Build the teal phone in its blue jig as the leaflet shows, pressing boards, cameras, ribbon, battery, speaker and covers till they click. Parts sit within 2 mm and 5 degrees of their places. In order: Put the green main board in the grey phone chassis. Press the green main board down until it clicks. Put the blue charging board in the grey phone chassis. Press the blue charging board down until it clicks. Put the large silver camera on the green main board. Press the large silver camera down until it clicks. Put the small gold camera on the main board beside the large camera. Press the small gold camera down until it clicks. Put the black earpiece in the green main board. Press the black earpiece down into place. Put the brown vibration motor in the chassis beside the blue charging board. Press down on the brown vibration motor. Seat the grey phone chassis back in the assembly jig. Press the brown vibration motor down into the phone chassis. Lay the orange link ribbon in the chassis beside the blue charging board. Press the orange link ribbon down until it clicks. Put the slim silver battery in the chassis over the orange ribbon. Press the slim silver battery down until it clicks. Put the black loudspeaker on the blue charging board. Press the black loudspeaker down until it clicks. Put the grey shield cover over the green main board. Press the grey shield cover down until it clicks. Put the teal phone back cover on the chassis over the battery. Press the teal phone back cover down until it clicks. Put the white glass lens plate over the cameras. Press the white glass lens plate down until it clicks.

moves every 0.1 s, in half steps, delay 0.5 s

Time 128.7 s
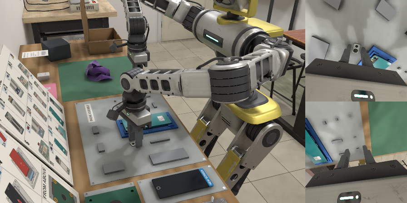C530 R485632514500600500470500595040e478556582 L486650442500600500443500582030e540575398

hold
hold
hold
L500492500
L500480500
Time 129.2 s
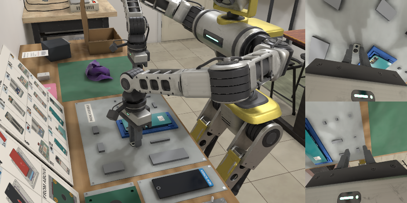C530 R485632514500600500470500595040e478556582 L486650442500600500443500582020e540575398

L500462500500494500500
L501454502500484500500
L499466503500470500500
L499484506500456500500e499484506
L496496509500442500500e494486509
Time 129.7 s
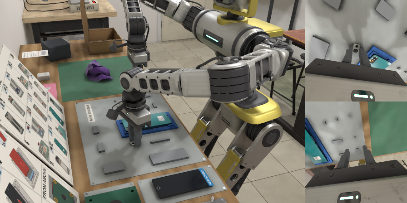C530 R485632514500600500470500595040e478556582 L486649442500600500443500582020e540574399

L496498512500430500500e492488510
L497500514500420500500
L496502517500412500500
L494500520500406500500
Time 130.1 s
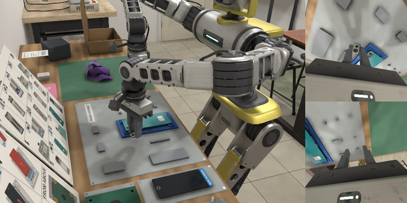C530 R485632514500600500470500595040e478556582 L486641442500600500431500572020e541571398

L492500521500400500500
L493500523500398500500e484486519
L493500523500396500500e485480521
L493500523500396500500
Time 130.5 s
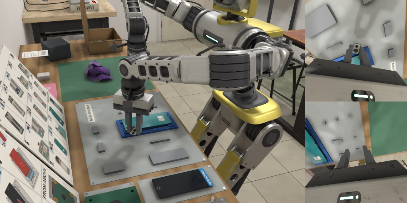C530 R485632514500600500470500595040e478556582 L485641445500600500404500527020e539568400

L493500523500398500500
L494500520500402500500
L494500518501408502500
L497500514501416502500
